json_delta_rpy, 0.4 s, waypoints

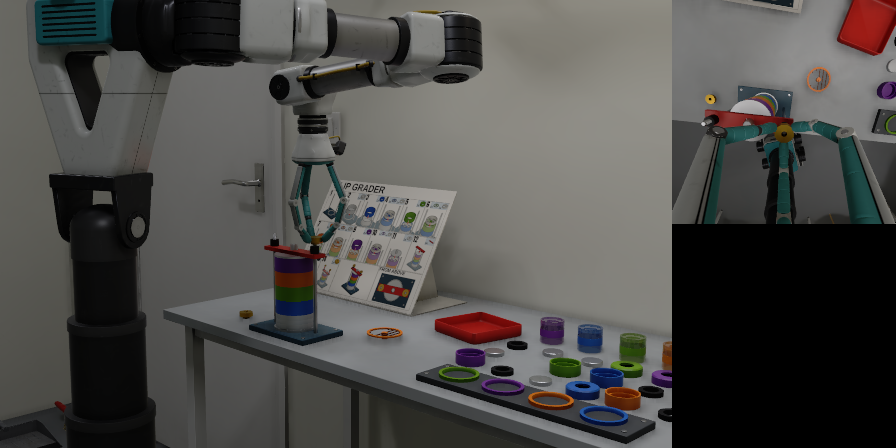R 466 -124 1007, 0 -1 -100, -68 -73 0, 24, tips 0 -18 198, 16 9 199, -16 9 199. Base. Camera -1041 -951 1283, 88 45 -14, 46 -89 -1

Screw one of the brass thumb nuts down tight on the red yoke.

{"arm": {"position": {"x": 0.4, "y": 0.2, "z": -1.2}, "rotation": {"roll": 0.0, "pitch": 0.1, "yaw": -17.2}, "grip": 0.05, "thumb": {"thumb_x": 0.0, "thumb_y": 8.6, "thumb_z": -2.6}, "index": {"index_x": -12.9, "index_y": -7.3, "index_z": -4.9}, "middle": {"middle_x": 12.8, "middle_y": -7.0, "middle_z": -4.5}}, "base": {"forward": -0.1, "left": 0.0, "turn_left": 0.0}}
